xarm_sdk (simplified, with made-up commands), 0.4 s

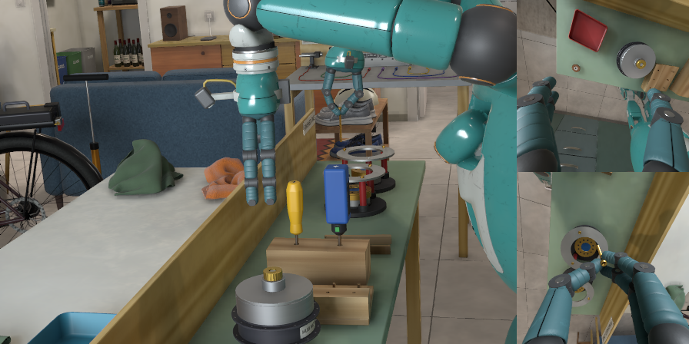R 362 -424 257, 15 3 -99, 98 15 15, 0, tips 0 -8 145, 12 6 147, -12 2 146. L 477 402 330, -1 0 -100, 0 -100 0, 126, tips 0 75 145, 12 -74 147, -12 -74 147. Base. Camera 385 1495 637, 9 -96 -26, -100 -7 -7
right.set_servo_cartesian([361.8, -423.7, 257.0, 171.2, -0.3, 98.9])
right.set_gripper_position(0)
right.move_thumb(0.0, -7.6, 145.1)
right.move_index(11.5, 6.3, 146.8)
right.move_middle(-11.5, 2.4, 146.0)
left.set_servo_cartesian([477.2, 401.7, 330.2, -179.9, 0.3, 0.1])
left.set_gripper_position(850)
left.move_thumb(0.0, 75.1, 145.4)
left.move_index(11.5, -74.0, 146.6)
left.move_middle(-11.5, -74.0, 146.6)
base.move(0.0, 0.0, 0.0)

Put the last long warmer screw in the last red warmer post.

right.set_servo_cartesian([329.6, -513.3, 223.3, 171.5, 0.0, 97.6])
right.move_thumb(0.0, -4.9, 144.1)
right.move_index(11.5, 4.2, 145.8)
right.move_middle(-11.5, 1.5, 145.7)
left.set_servo_cartesian([477.2, 401.9, 330.5, -179.9, 0.3, 0.1])
